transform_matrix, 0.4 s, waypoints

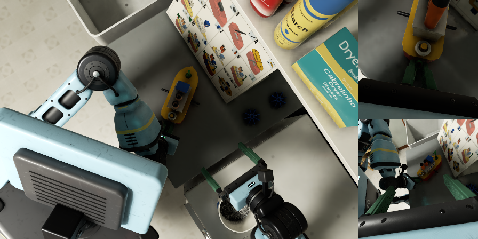R 458 -144 317, 5 80 -60, 97 -18 -16, 110. L 416 39 39, 53 26 -81, 43 -90 0, 15. Base. Camera 405 -33 1069, 5 6 -100, 73 -69 0
right matrix: 0.241 0.969 0.048 0.458 0.572 -0.182 0.800 -0.144 0.784 -0.165 -0.598 0.317; gripper: 0.110
left matrix: 0.729 0.434 0.529 0.416 0.349 -0.901 0.258 0.039 0.588 -0.004 -0.809 0.039; gripper: 0.015
base: 0.000 0.000 0.000

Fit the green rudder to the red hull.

left matrix: 0.729 0.434 0.529 0.416 0.349 -0.901 0.258 0.039 0.588 -0.004 -0.809 0.035; gripper: 0.007
